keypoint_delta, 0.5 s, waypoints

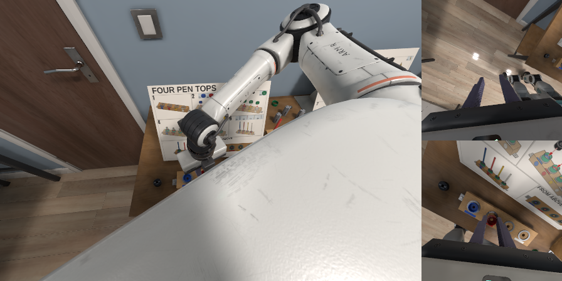R -22 489 183, 0 100 0, 88 0 48, 28. L -491 248 -79, 0 100 0, 75 0 66, 44. Base. Head -34 57. Camera 558, 0 83 55, 100 0 0

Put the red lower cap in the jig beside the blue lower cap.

R500508500525500514475500486 L501500499499501501499500501 B500500500 E501500
